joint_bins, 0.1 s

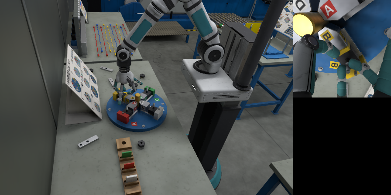R joints 3 29 117 4 38 33, 508 -8 92, -6 5 -100, 77 -63 -8, 25, tips 0 -21 133, 113 -37 129, 12 17 132, -13 17 132, -112 -36 129. Torso joints 748. Base. Camera 602 956 835, -17 -76 -62, -98 16 8

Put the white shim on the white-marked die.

121 123 128 130 132 118 42 128 128 128 128 128 128 128 128 128 128 128 128 128 128 128 128 128 128 128
